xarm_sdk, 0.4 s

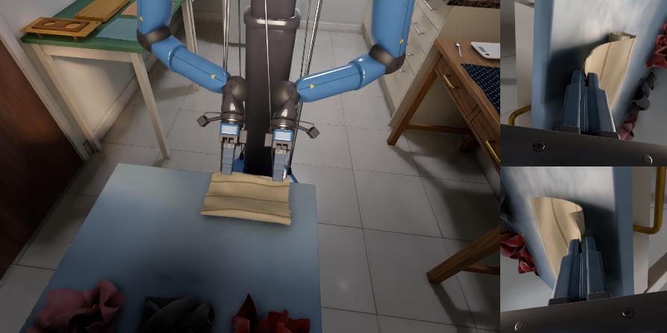R 332 -74 155, 77 0 -64, -64 0 -77, 2. L 335 66 154, 77 0 -64, 64 0 77, 2. Base. Camera 794 29 727, -65 -6 -76, -12 99 3
right.set_servo_cartesian([332.3, -74.0, 154.7, -130.0, -0.1, -89.9])
right.set_gripper_position(17)
left.set_servo_cartesian([334.9, 65.7, 154.5, 130.1, 0.1, 90.2])
left.set_gripper_position(17)
base.move(0.0, 0.0, 0.0)

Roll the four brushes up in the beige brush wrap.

right.set_servo_cartesian([333.1, -73.9, 151.4, -130.4, -0.2, -89.9])
right.set_gripper_position(26)
left.set_servo_cartesian([336.4, 65.9, 151.5, 130.5, 0.0, 90.3])
left.set_gripper_position(27)
